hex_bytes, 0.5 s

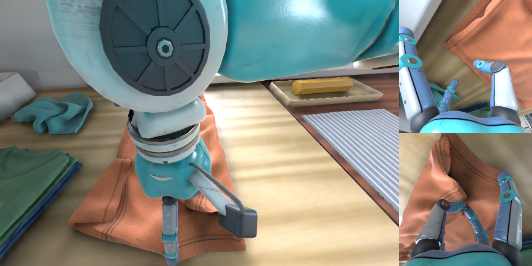R -30 230 92, 0 100 -1, -100 0 4, 0, tips 0 -8 120, 75 0 122, 0 5 119, -75 0 122. L -190 185 361, -1 100 0, 99 1 13, 43, tips 0 28 123, 96 0 109, 0 -28 123, -96 0 109. Base. Head -8 45. Camera 254, 0 71 71, 100 0 0

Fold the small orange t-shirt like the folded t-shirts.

80180A7FF800800800CF480069A8C48D68007848009EB92D6FB80075D800800800800800800A76800800800800800800800800800800800800800800800800800
